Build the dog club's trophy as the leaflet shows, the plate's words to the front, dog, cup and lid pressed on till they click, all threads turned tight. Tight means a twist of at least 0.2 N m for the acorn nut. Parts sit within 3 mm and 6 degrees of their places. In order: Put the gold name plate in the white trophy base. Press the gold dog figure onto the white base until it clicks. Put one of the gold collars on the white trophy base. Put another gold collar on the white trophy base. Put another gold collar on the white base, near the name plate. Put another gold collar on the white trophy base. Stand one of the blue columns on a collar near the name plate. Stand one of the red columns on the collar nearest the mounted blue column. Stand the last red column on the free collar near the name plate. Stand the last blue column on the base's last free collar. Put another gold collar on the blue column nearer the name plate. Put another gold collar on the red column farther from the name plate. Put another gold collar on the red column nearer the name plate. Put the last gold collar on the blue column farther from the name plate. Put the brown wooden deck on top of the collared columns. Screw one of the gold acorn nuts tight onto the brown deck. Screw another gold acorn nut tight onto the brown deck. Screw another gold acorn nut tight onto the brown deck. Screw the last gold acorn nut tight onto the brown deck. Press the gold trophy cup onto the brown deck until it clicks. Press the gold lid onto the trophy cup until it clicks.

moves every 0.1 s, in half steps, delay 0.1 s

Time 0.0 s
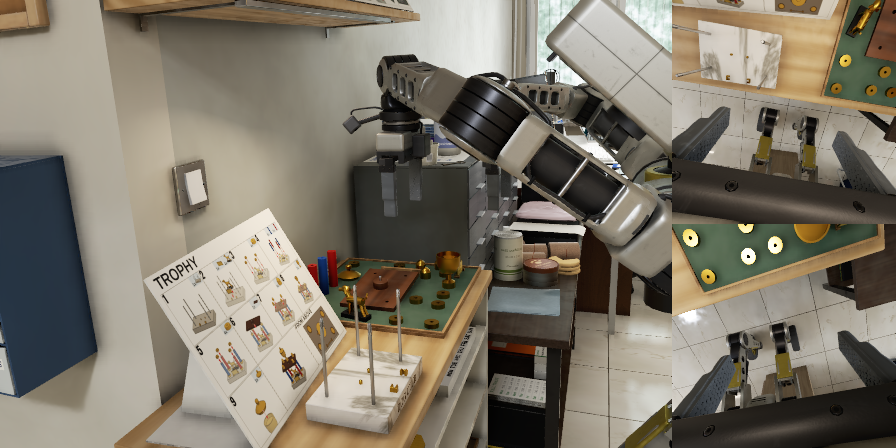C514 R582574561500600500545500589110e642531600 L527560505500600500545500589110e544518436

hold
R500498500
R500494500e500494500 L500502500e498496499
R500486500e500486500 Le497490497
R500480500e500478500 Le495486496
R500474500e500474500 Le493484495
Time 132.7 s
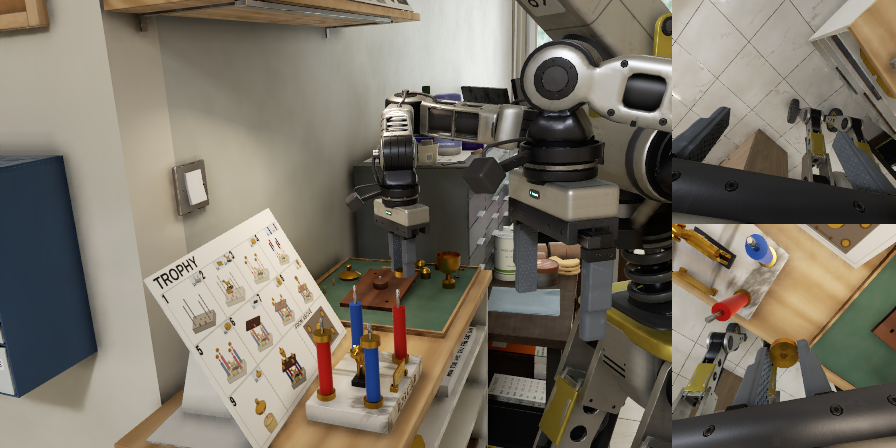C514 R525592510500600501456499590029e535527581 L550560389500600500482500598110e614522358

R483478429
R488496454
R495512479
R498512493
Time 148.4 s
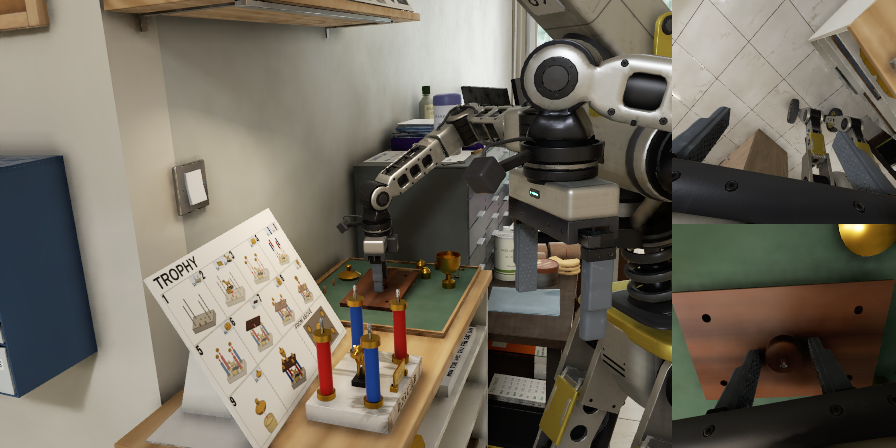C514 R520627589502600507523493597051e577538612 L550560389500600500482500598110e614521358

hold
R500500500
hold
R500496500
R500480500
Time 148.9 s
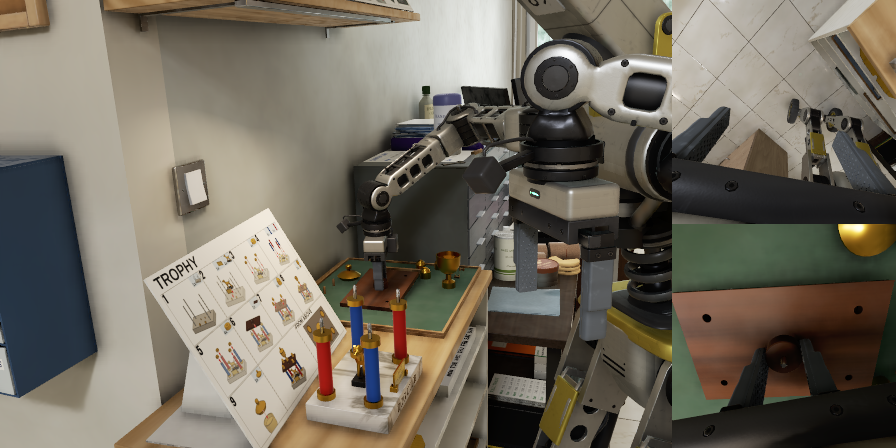C514 R520626589502600507523493597035e577538612 L550560389500600500482500598110e614521358

R499456497
R499428491
R498406484
R495402468
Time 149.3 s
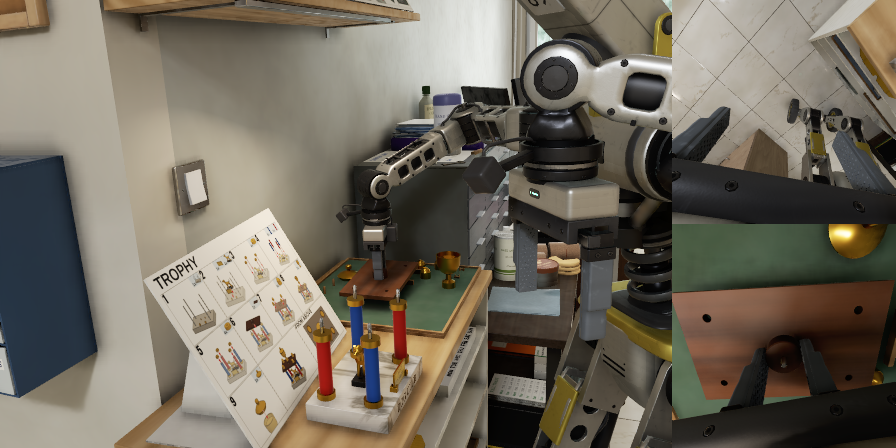C514 R520617589502600507523493597035e580538613 L550560389500600500482500598110e614521358

R494408450498500499500
R491422430
R488436416
R486452404e437476480 Le500502500
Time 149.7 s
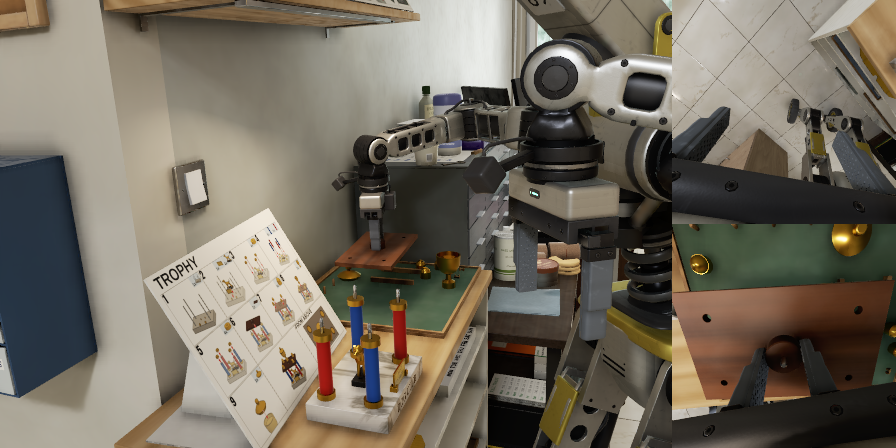C514 R518598578502600506523494597035e578536613 L550560389500600500482500598110e614521358

R486464398497498501500e433470474
R486470398e430468466
R489478397497500501500
R487480396497500501500
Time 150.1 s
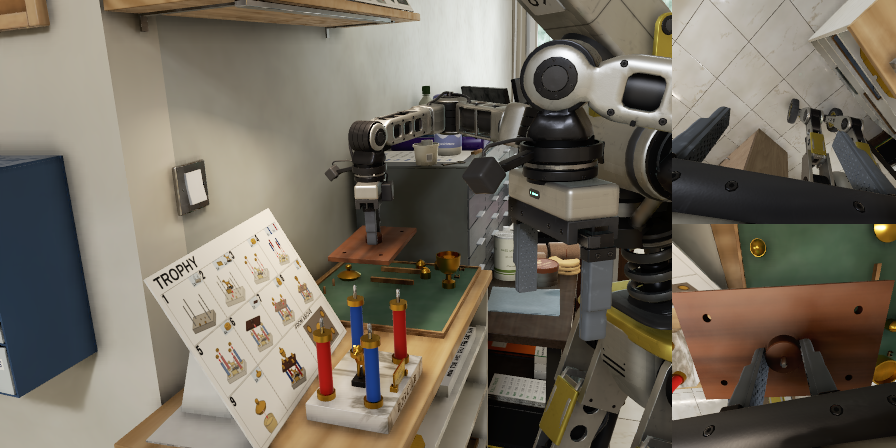C514 R515589557502600505522495597035e563531607 L550560389500600500482500598110e614522358

R488482394
R486482393497500501500
R486486393496500500500e433478431
R485488395e439478426
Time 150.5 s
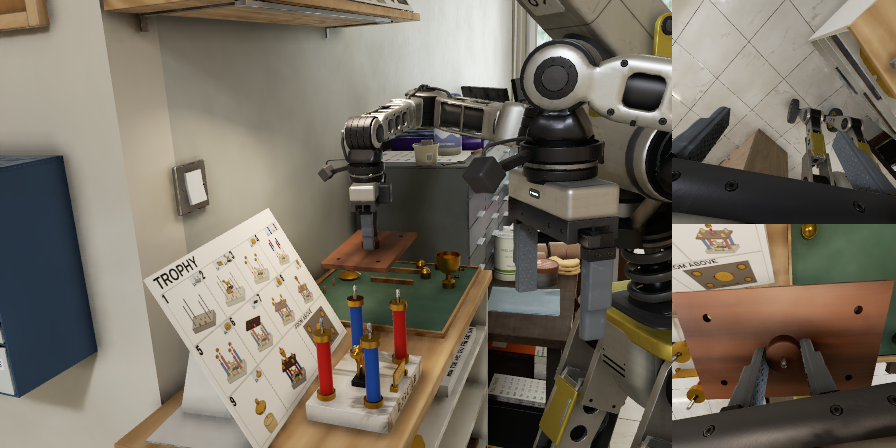C514 R513585534501600504523496597035e547526594 L550560389500600500482500598110e614522358

R487490396497498501500e443480420
R486494393497498503500
R486496393
R486498393497500501500
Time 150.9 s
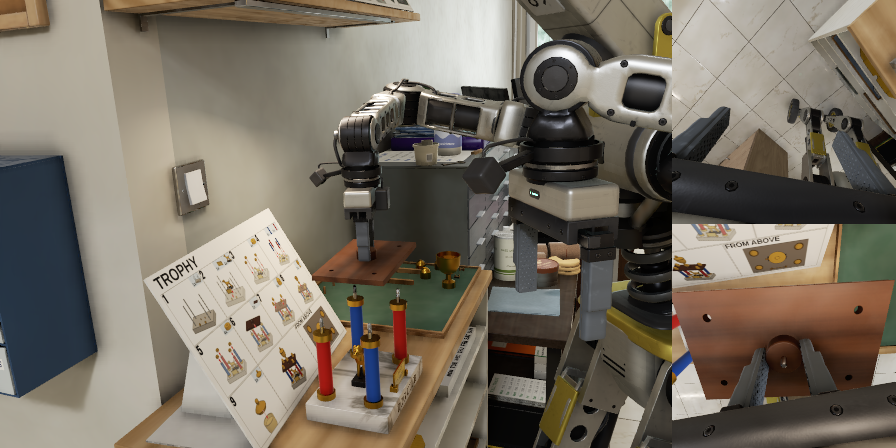C514 R509583510501600502522498598035e534522577 L550560389500600500482500598110e614522358

R487500396497500501500
R488500405e477494416
R490502421497500501500
R493510452
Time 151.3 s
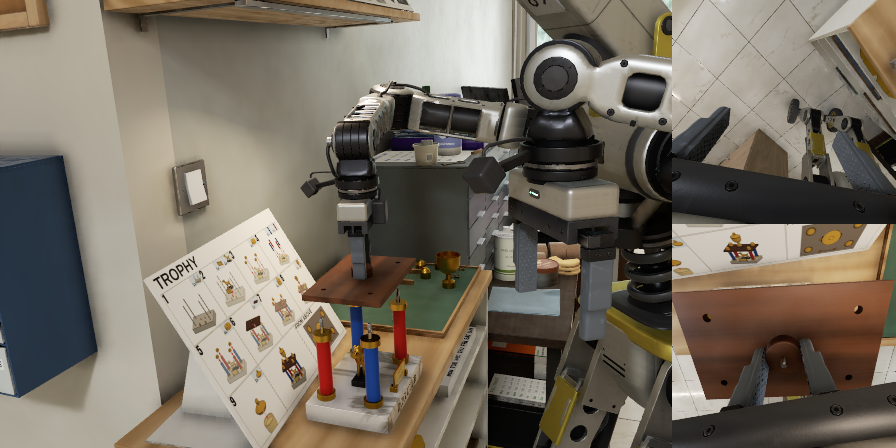C514 R507583488500600501522499598035e526521556 L550560389500600500482500598110e614522358

R495518479
R498514495
hold
hold
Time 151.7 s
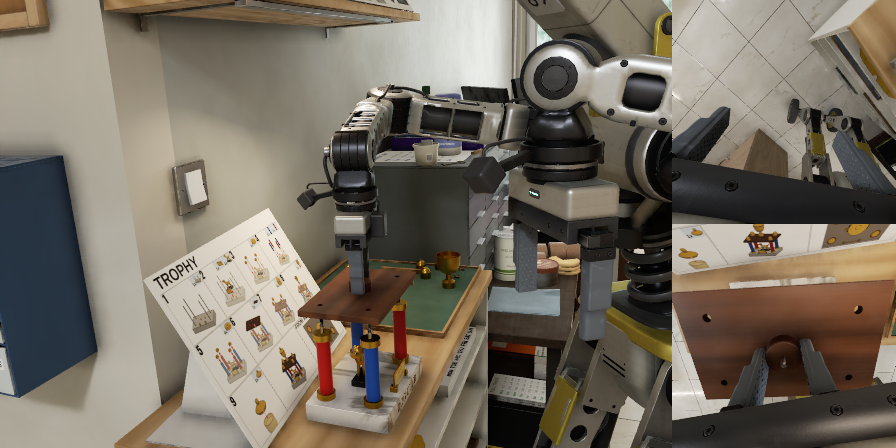C514 R506586481500600500522500598035e525523550 L550560389500600500482500598110e614522358

hold
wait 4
R501508503
R502520501499500502500
R500524500
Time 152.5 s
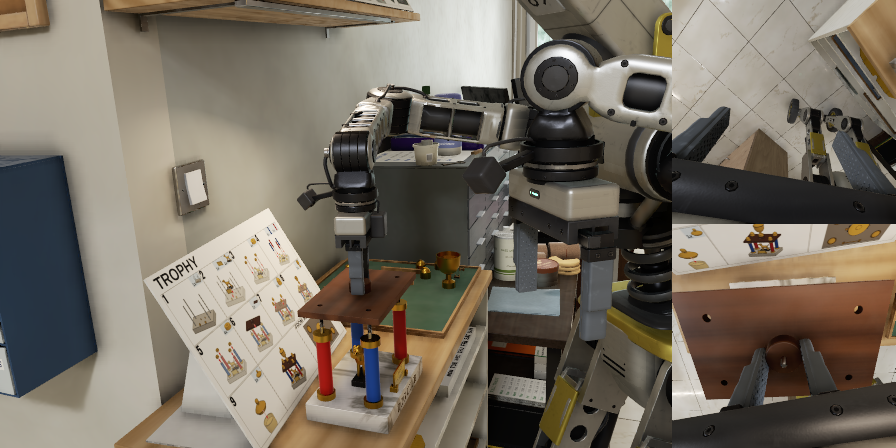C514 R506587481500600500522500598035e525523550 L550560389500600500482500598110e614522358

R500520500
R500512500
hold
hold
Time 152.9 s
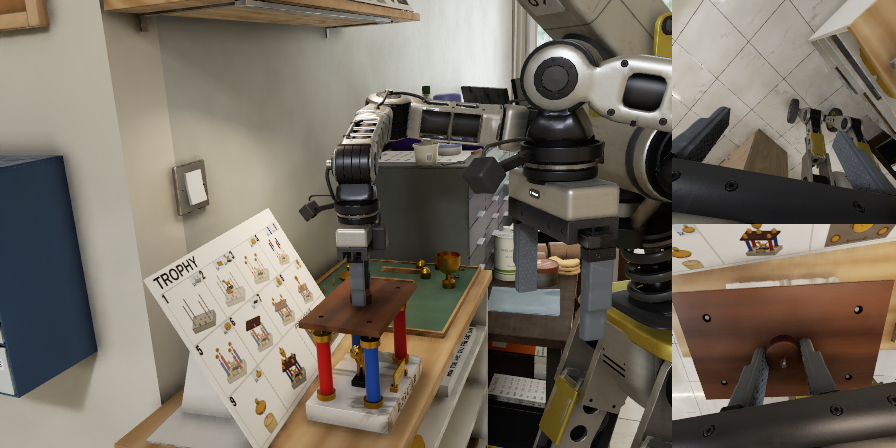C514 R506591481499600500522500598035e524525550 L550560389500600500482500598110e614522358

hold
R500506500
R500512500
R500516500
R500514500
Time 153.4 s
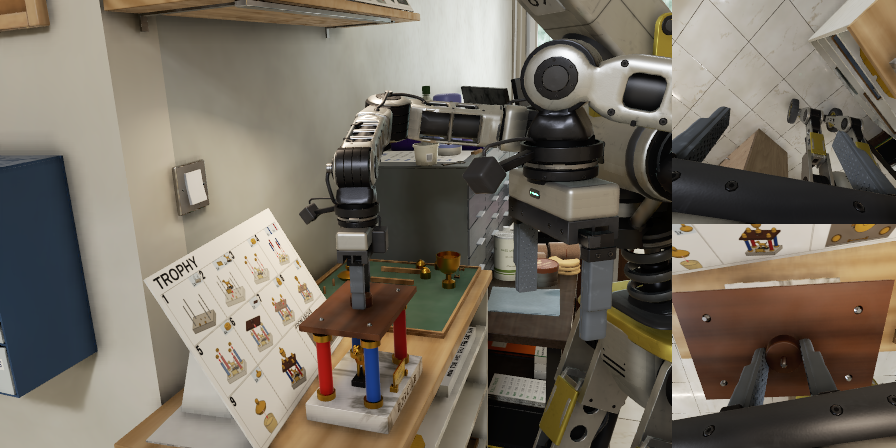C514 R506593481499600500522500598035e524526550 L550560389500600500482500598110e614522358

R500508500
hold
hold
R500500500500500500513
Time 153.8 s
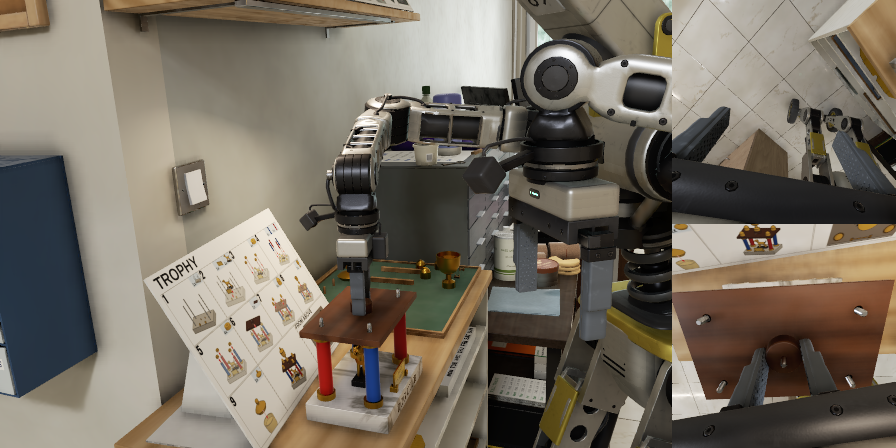C514 R506595481499600500522500598035e524527550 L550560389500600500482500598110e614522358

hold
hold
hold
R500496500
R500478500
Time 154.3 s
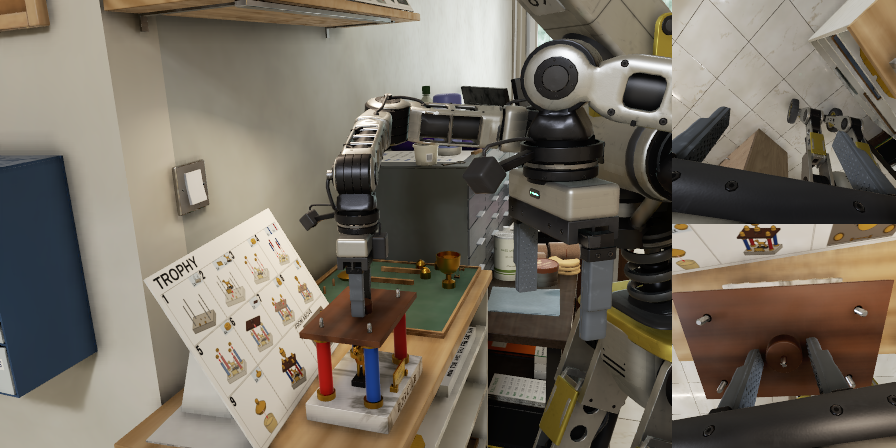C514 R506595481499600500522500598048e524527550 L550560389500600500482500598110e614522358

R502458501
R503450508500496500500
R506456517500488500500e508472523
R514476542500474500500
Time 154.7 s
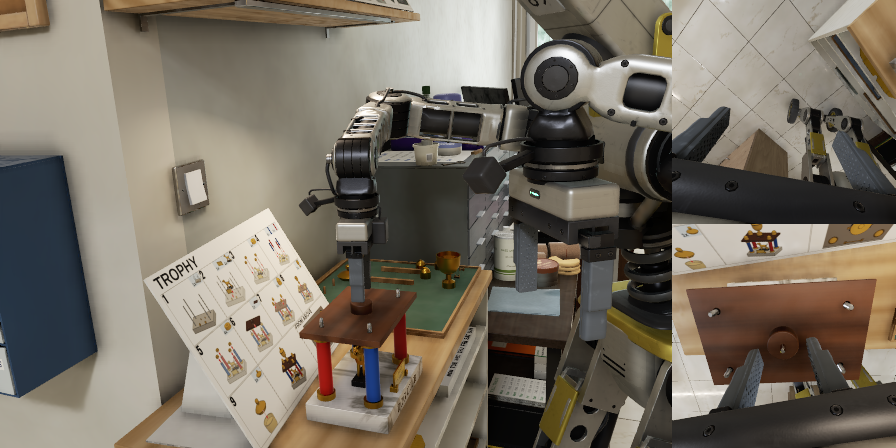C514 R506588482499600500521501598048e525524551 L550560389500600500482500598110e614522358

R522500569501462498497
R529514589501450498500
R532518599500444500500
R533518601500440500500
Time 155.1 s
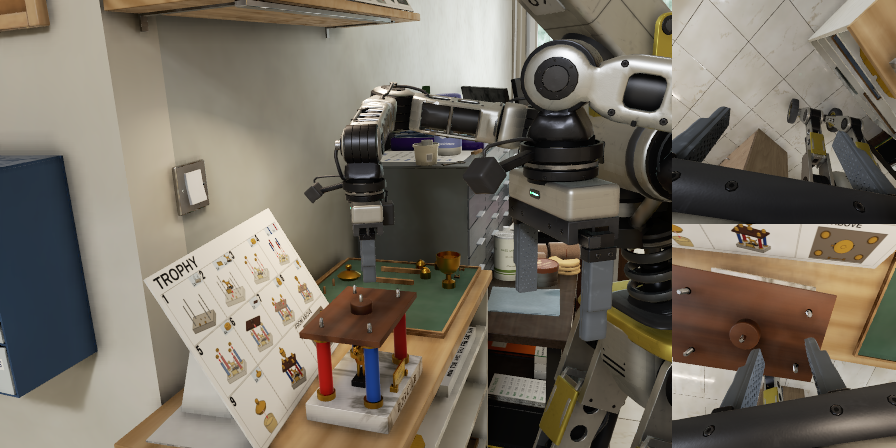C514 R510586495499600499493501600045e528523565 L550560389500600500482500598110e614522358

R534518604503440499500e551512595
R534518604503440499500e559510590
R533518601501440498497
R533518601501440498500
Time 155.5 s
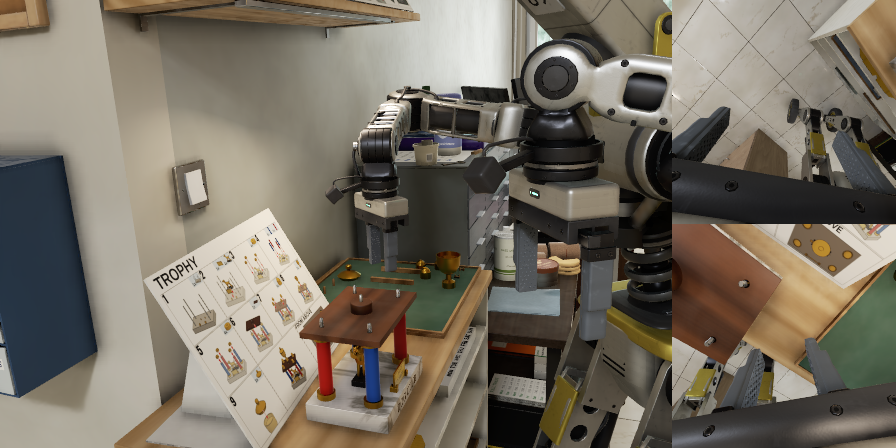C514 R518590518499600499450500587045e540526587 L550560389500600500482500598110e614522358

R534520604502440501497
R534518604502440501500
R535518602503440499500
R533518601503440499500
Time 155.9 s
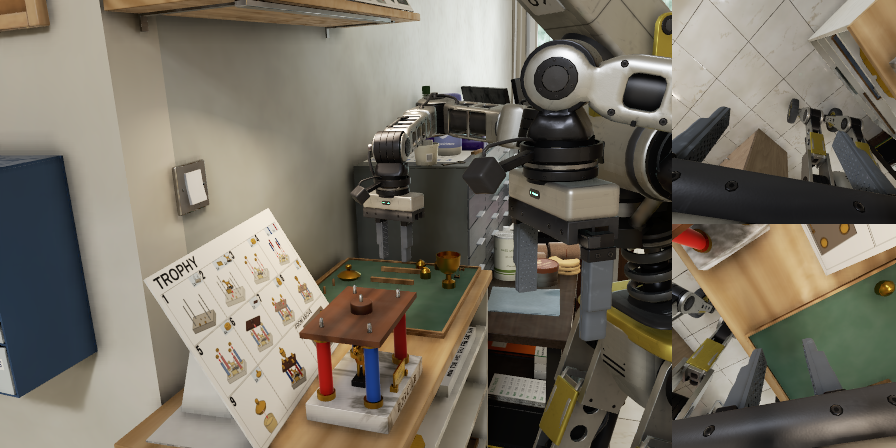C514 R525594540500600499417500556040e559532604 L550560389500600500482500598110e614522358

R532518603500440500500
R534518604500440500500
R535518602502440501500
R533518601502440501500e607526508
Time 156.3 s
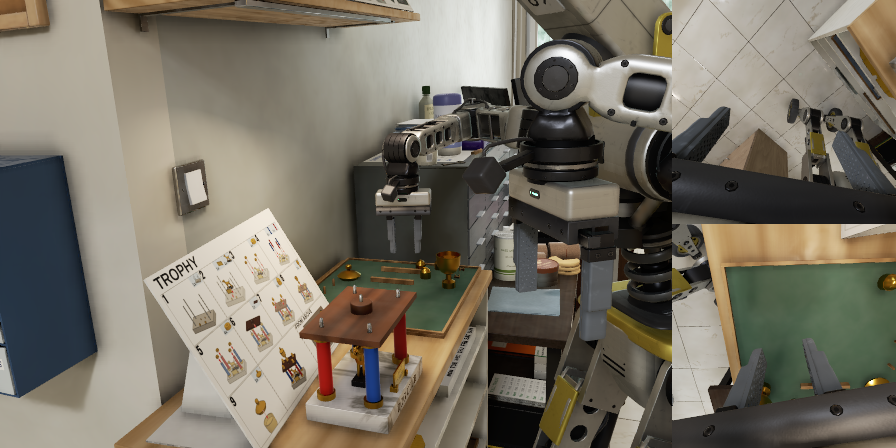C514 R533598563500600499401500515040e584537614 L550560389500600500482500598110e614522358

R532518603503438499500
R532518603502438501500
R533518601500440500500
R533518601500440500500e565506487
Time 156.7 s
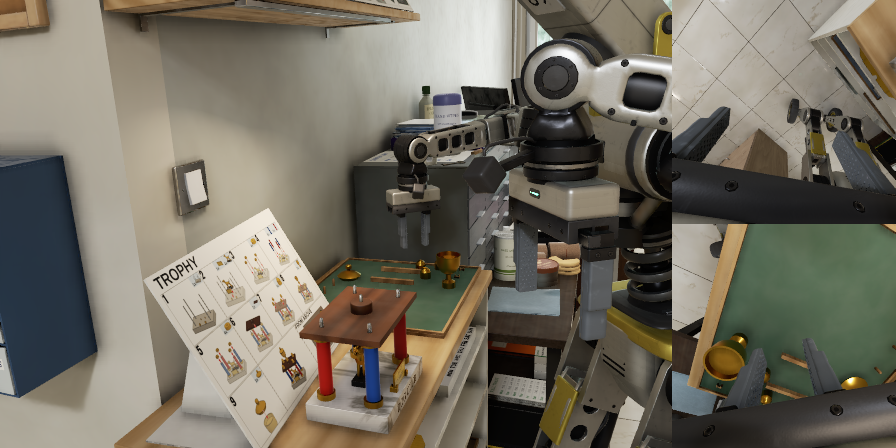C514 R540602585500600500405500469040e606541615 L550560389500600500482500598110e614522358

R531520600502440501500e555504487
R528530586502448501500e539502489
R522538565502460501500e522498494
R511544537502476501500e505502498
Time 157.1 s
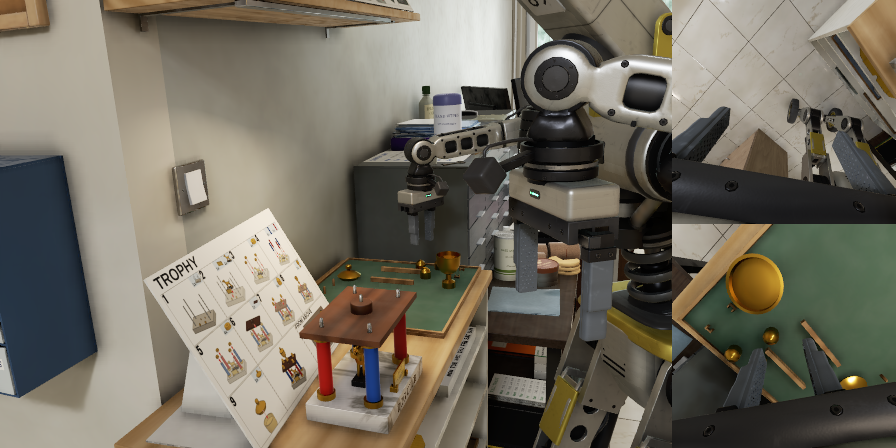C514 R548607606500600500426500433040e619542612 L551560389500600500482500598110e614522358

R506544517
R500528504
R500508500500498500500
R500500500
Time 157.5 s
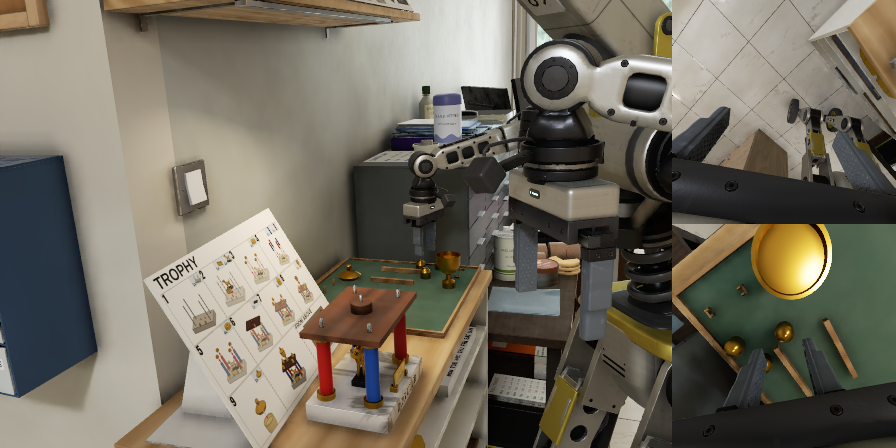C514 R549615612500600500433500426040e619542612 L550560389500600500482500598110e614522358

hold
R500502500
R498516499500502500500
R498534499
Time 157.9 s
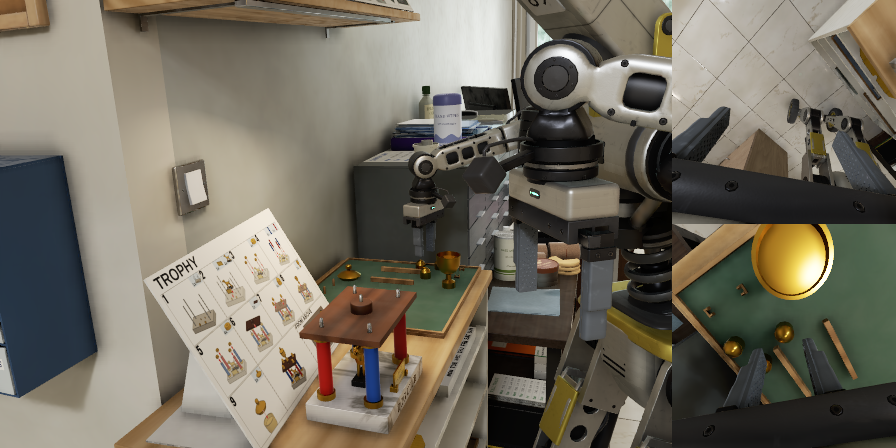C514 R549616612500600500434500425040e619542612 L550560389500600500482500598110e614522358

R500552500
R500560500e479506505
R500550500e481508503
R500536500e484508502
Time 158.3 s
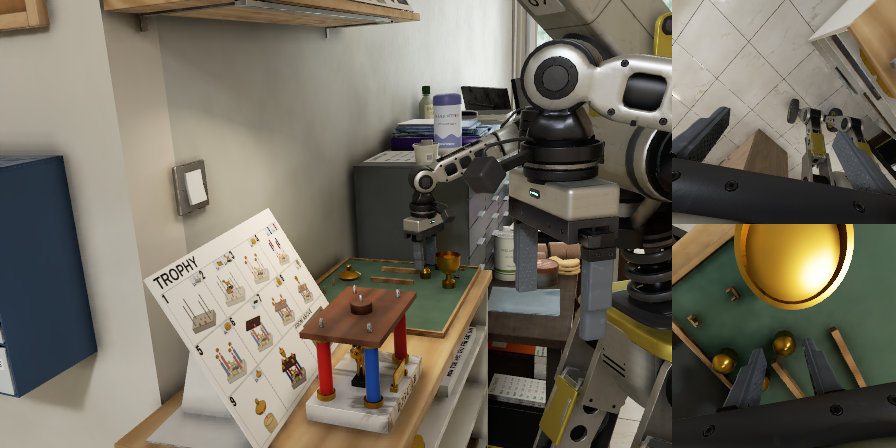C514 R549626612500600500433500425040e615543613 L550560389500600500482500598110e614522358

R500518500
hold
hold
R500500500500500500478
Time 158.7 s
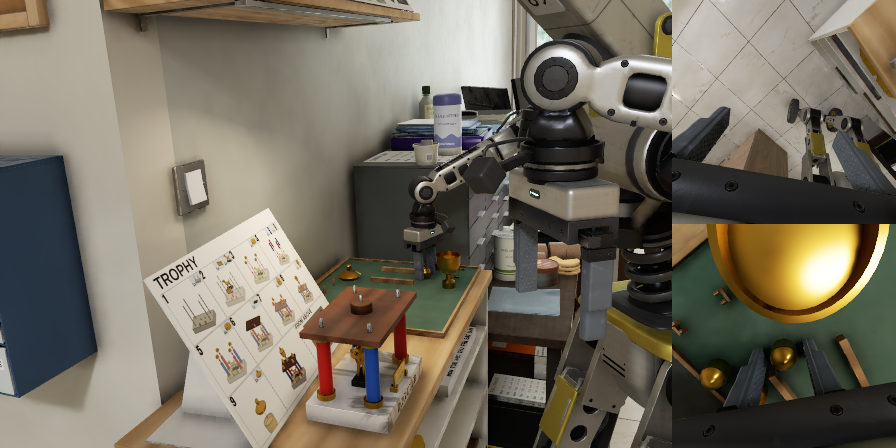C514 R549631612500600500433500425040e614543613 L550560389500600500482500598110e614522358

hold
hold
hold
R500496500
R500480500
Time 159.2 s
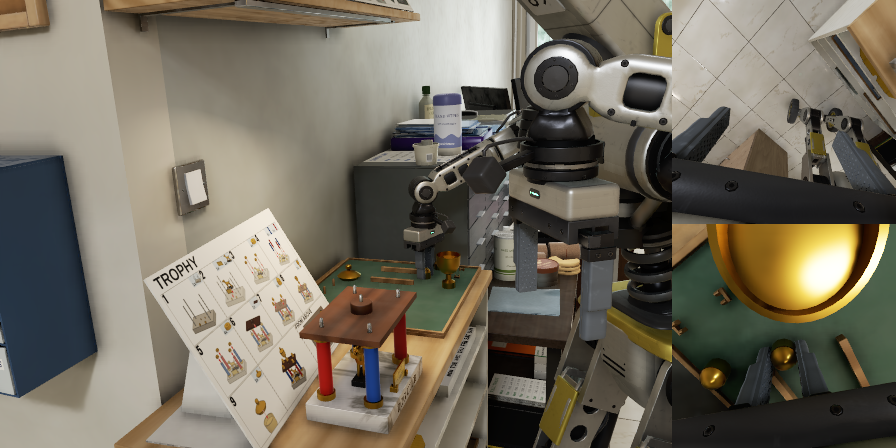C514 R549631612500600500433500425025e614543613 L550560389500600500482500598110e614522358

R500464496500498500490
R495458479500494500500
R488458459501486498500
R481460434501476498500e483498504
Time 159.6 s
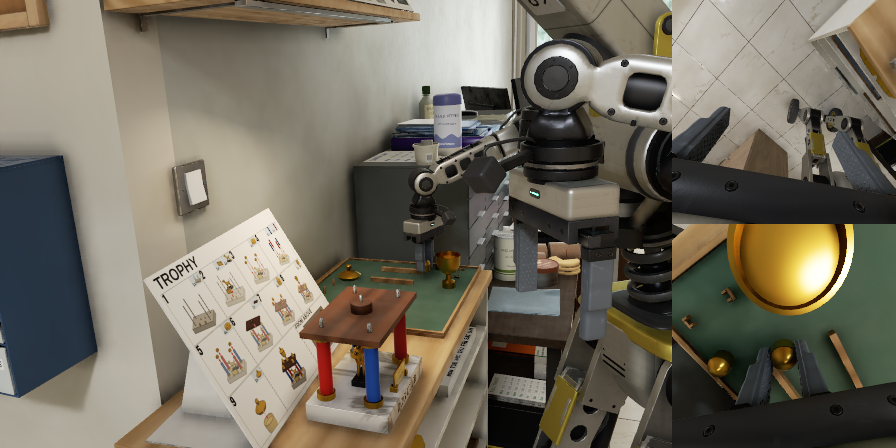C514 R549624610500600500435500424025e616542613 L550560389500600500482500598110e614522358

R476462413500470500500e472498506
R473464405500468500500e462500509
R473464404498468499500
R473464404498466499500
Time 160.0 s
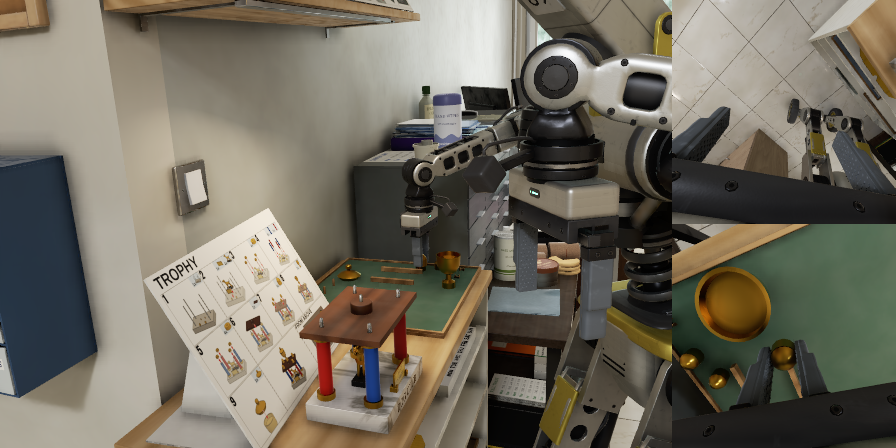C514 R544616593500600501452501412024e610542614 L550560389500600500482500598110e614522358

R475464404500466500500
R475466404500468500500
R473466404498468499500
R473466404498466499500
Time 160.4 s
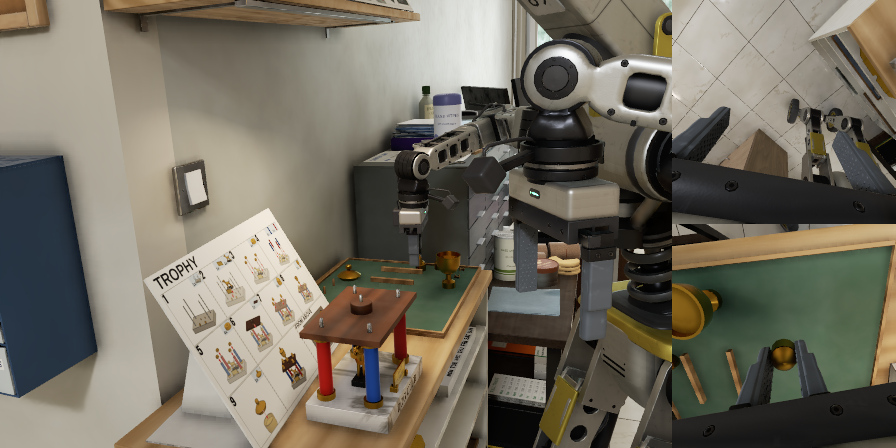C514 R538608572500600501475501403024e593539615 L550560389500600500482500598110e614522358

R473466404500466500500
R474468402500466500500
R474470402498466499500e395470456
R473470404497466501500e398464443
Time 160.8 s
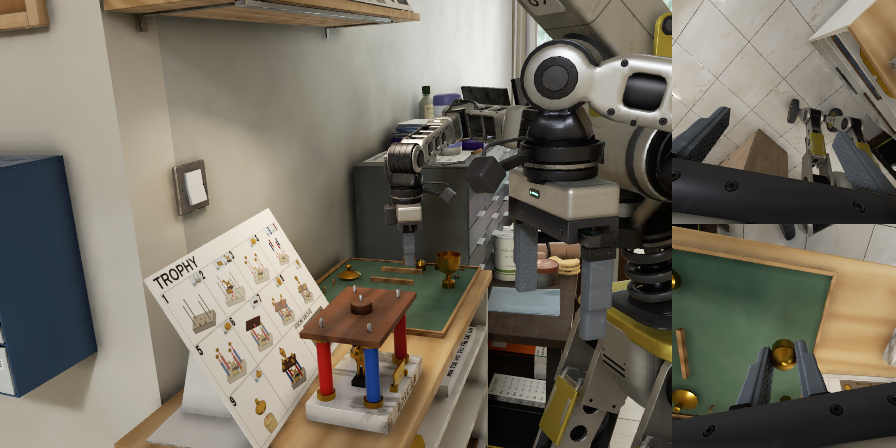C514 R532601550500600501501501400024e570535610 L550560389500600500482500598110e614522358

R472470403499466502500
R472472401500466500500
R472474401498466499500
R472476401498466499500
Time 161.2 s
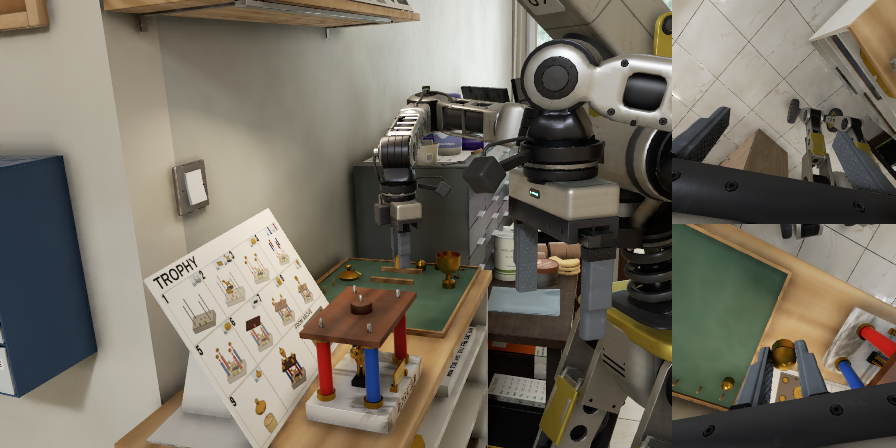C514 R526594529500600501527501404024e548528596 L550560389500600500482500598110e614522358

R472476401499466502500e436476412
R474478402499466502500e445478410
R473478399498466499500e453482406
R473478399498466499500
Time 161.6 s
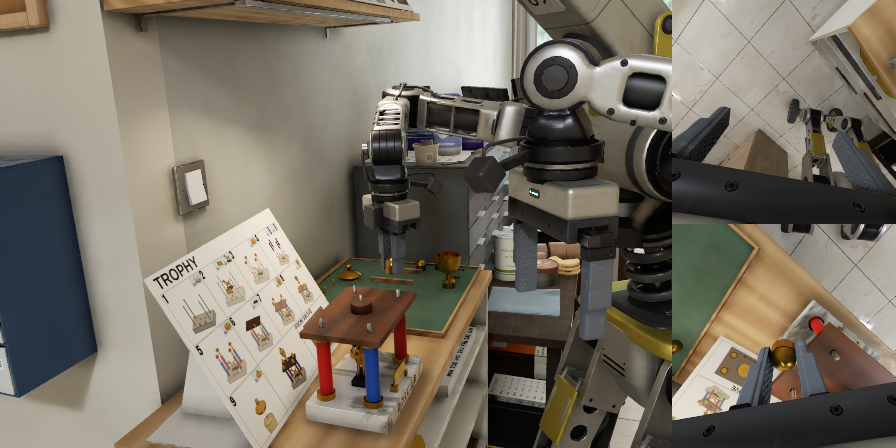C514 R520589507500600501551501414024e533523577 L550560389500600500482500598110e614522358

R472478401499466502500
R472482401499464502500
R472482401500464500500
R472482401500466500500
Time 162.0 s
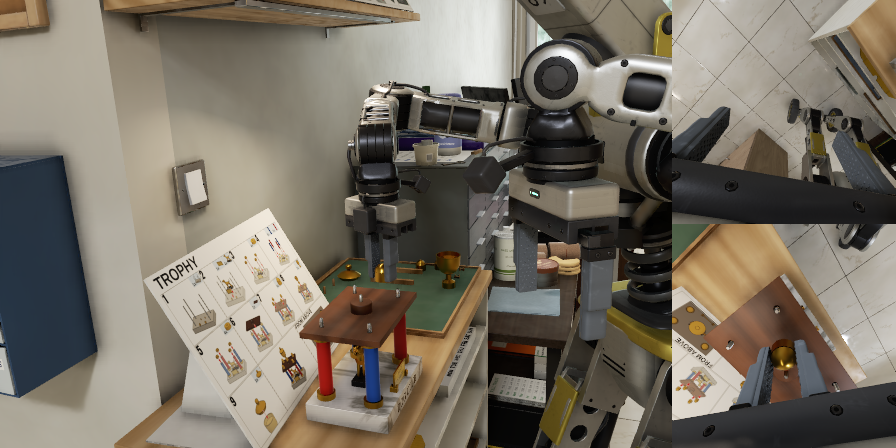C514 R514584485500600501572500431024e526522555 L550560389500600500482500598110e614522358

R475484406497468501500e496498406
R479500423497474501500e501502421
R483518444499480502500
R488534470499488502500
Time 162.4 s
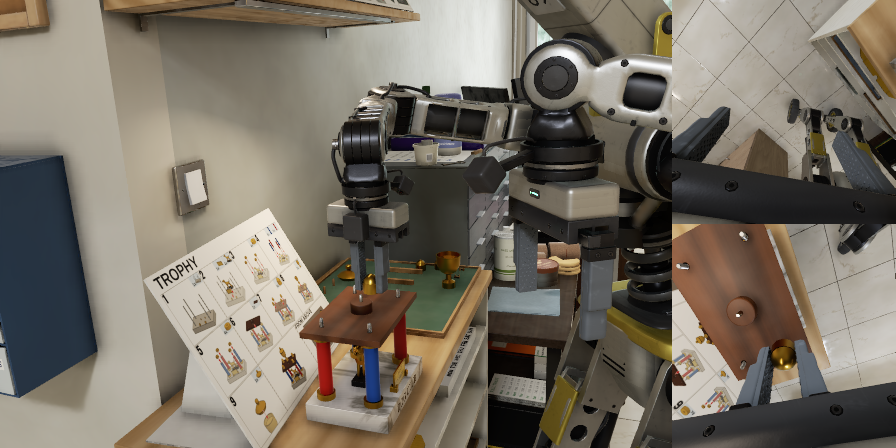C514 R509582465500600500586500449024e525522535 L550560389500600500482500598110e614522358

R494538487
R499526497
R500508500500500500500
R499500502
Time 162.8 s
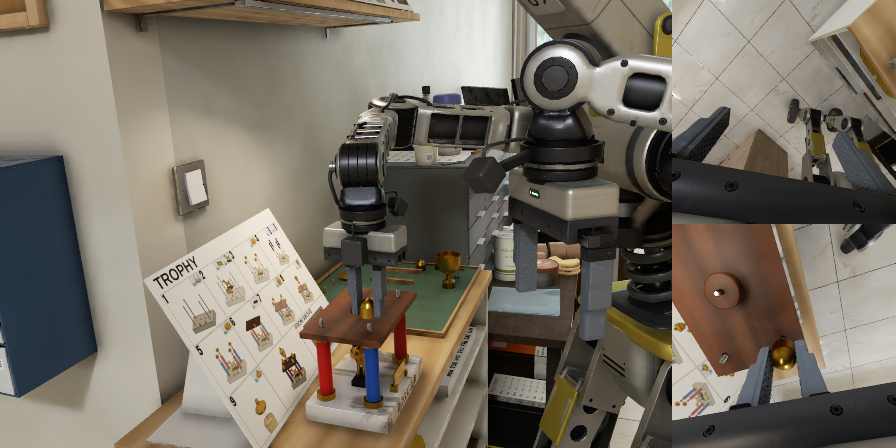C514 R508589460500600500589500454024e524526530 L550560389500600500482500598110e614522358

hold
R500502500
R500512500
R499522502
R499526502
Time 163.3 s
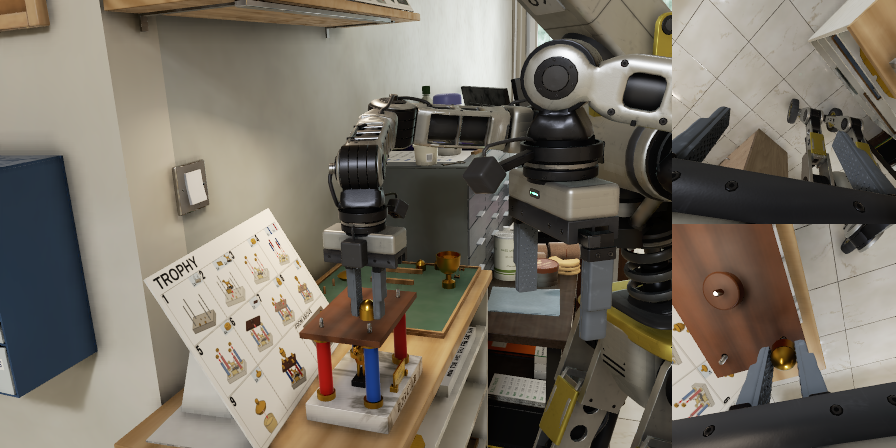C514 R507590460500600500589500454024e524527530 L550560389500600500482500598110e614522358

R500522500
R500512500
hold
hold
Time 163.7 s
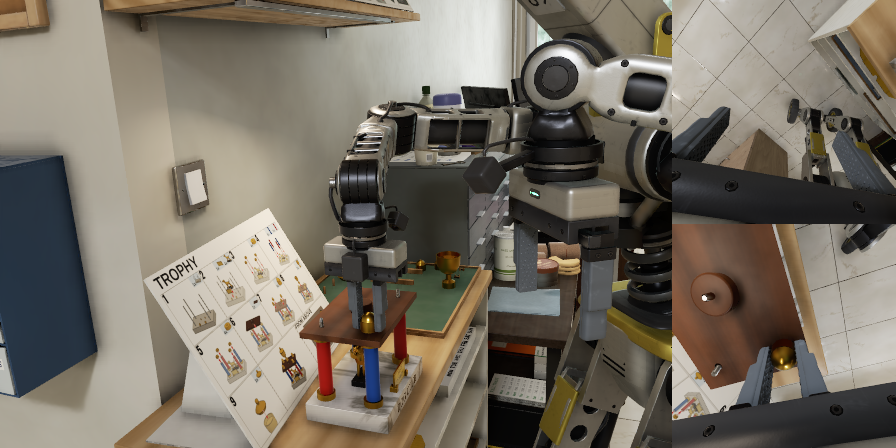C514 R508594461500600500589500454024e524530530 L550560389500600500482500598110e614522358

hold
R499502502500546500506e501490498
R499502502500592500500
R499502502500608500500
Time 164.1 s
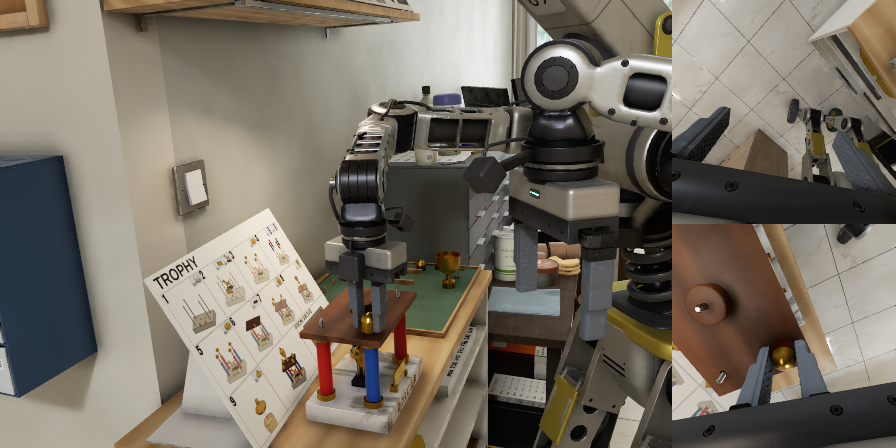C514 R508594461500600500576500435024e524529530 L551560389500600500482500598110e614522358

R499502502500608500500
R499502502500608500500e501492498
R499502502500608500500
R499502502500610500500e501488496
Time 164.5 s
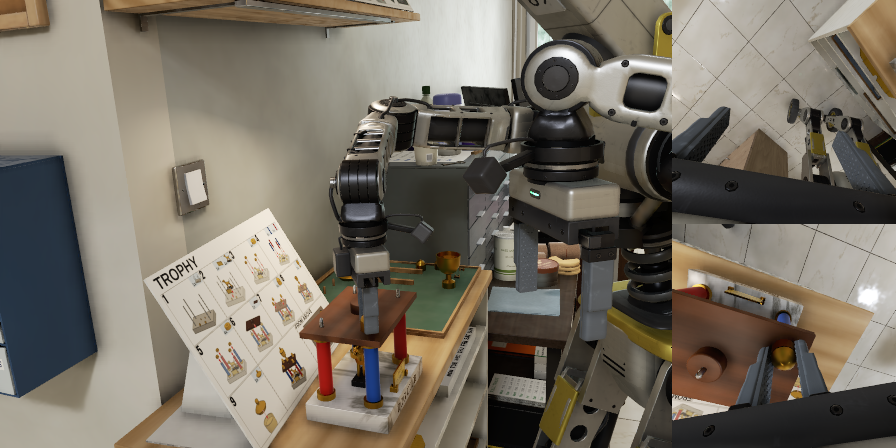C514 R508594461500600499505499400025e524528530 L551560389500600500482500598110e614522358

R499502502501610498500
R499502502501608498500
R499502502502608501500e502488494
R499502502502610501500
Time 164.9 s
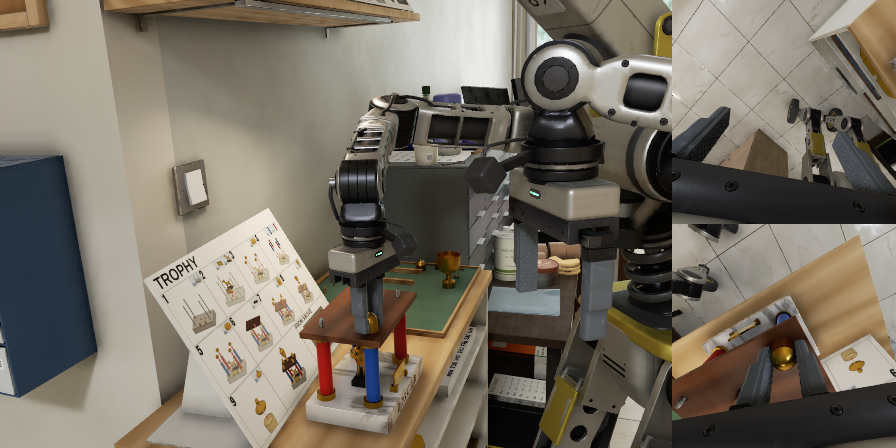C514 R508594461500600499430500429025e524526530 L550560389500600500482500598110e614522358

R499502502500610500500e503484497
R499502502500608500500
R499502502500608500500
R499500502500610500500e502488494
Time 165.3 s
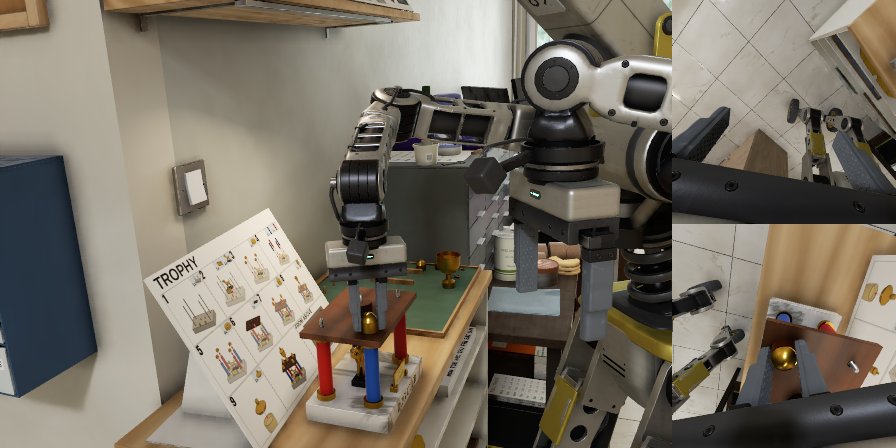C514 R508594461500600500400500503025e525523529 L551560389500600500482500598110e614522358

R499500502500610500500
R499500502500608500500e504484495
R499500502500608500500
R499500502500610500500e505484493
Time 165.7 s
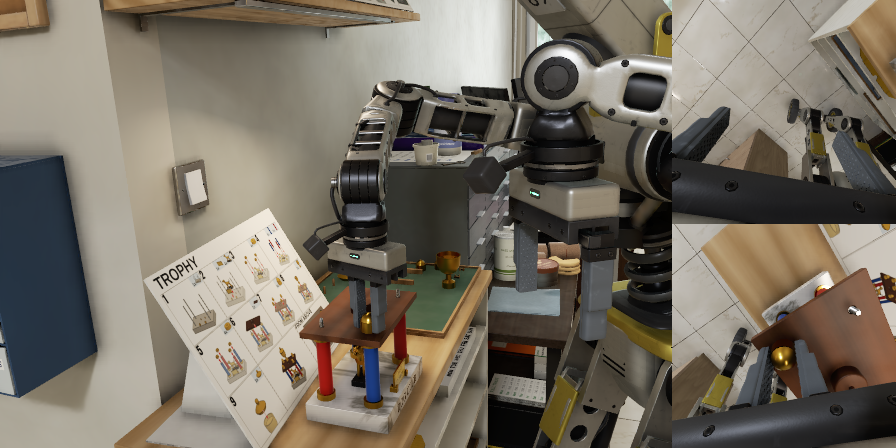C514 R508594461500600499434500575025e526520528 L550560389500600500482500598110e614522358

R499500502500610500500
R499500502500610500500e506482490
R499500502500608500500
R499500502500608500500e507482488
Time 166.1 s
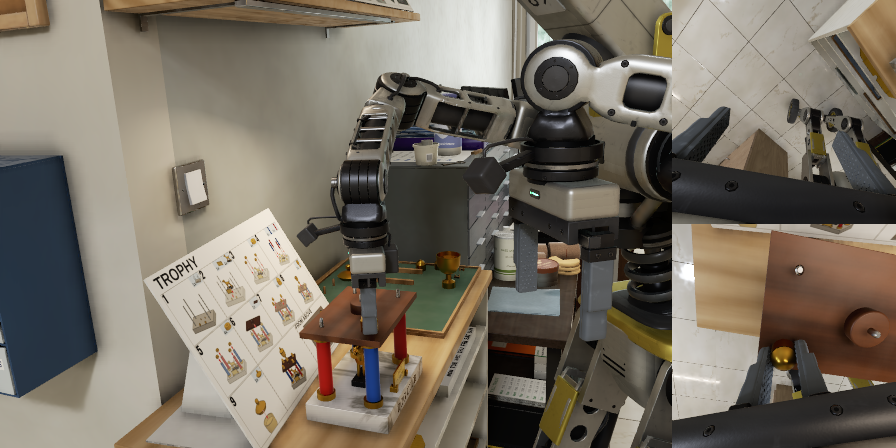C514 R508594461499600500510500599025e527517527 L550560389500600500482500598110e614522358

R499500502500610500500
R499500502500610500500e509480488
R499500502500608500500
R499500502500608500500
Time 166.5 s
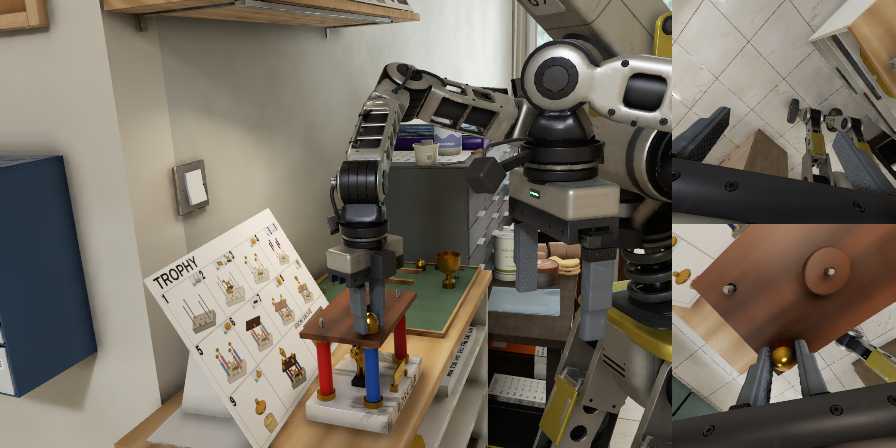C514 R508594461500600500580500560025e529513524 L550560389500600500482500598110e614522358

R499500502500594500510e510482487
R499500502500518500508
R499500502500436500500
R501500498500396500500e492516510
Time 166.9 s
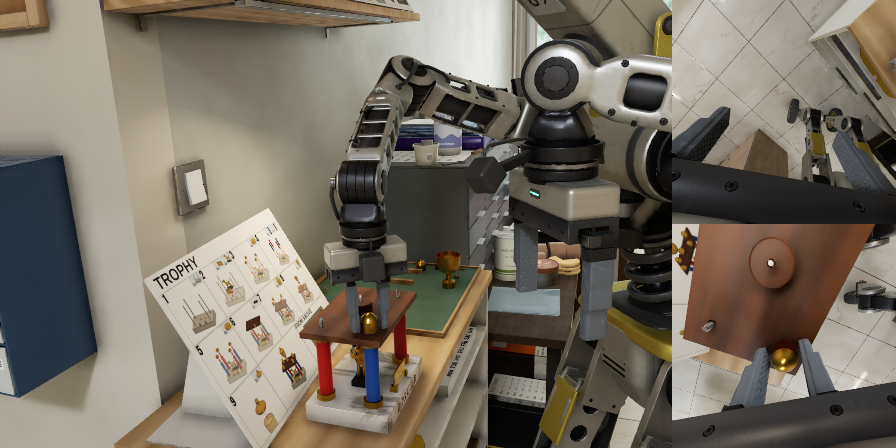C514 R508594461500600500596500529033e530510523 L550560389500600500482500598110e614522358

R501500498500390500500
R501500498500390500500
R500500500500388500500e492518510
R499500502500388500500
